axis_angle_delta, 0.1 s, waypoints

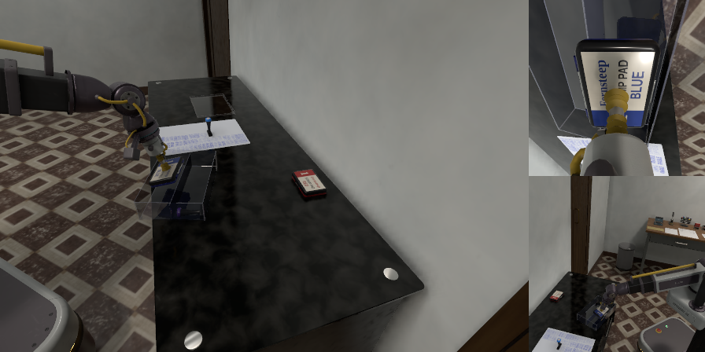R 358 520 64, 25 14 -96, -73 -62 -28, 0. Camera 825 97 471, -33 74 -58, 90 43 3

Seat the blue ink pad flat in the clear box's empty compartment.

position: -0.1 -0.3 0.0; rotation: -0.24 0.79 0.56 0.5
